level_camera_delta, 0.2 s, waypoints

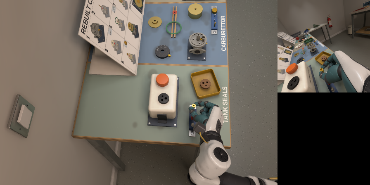R 82 884 352, -52 56 64, 77 -1 63, 1, tips 15 35 124, 16 57 125, 7 44 70, -10 40 62, -21 39 56. Base. Camera 1815, -11 90 42, 99 12 0

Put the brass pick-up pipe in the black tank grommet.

R500481500499500500499t501505498i501494498m500500498r500500499l500501499 B500500500
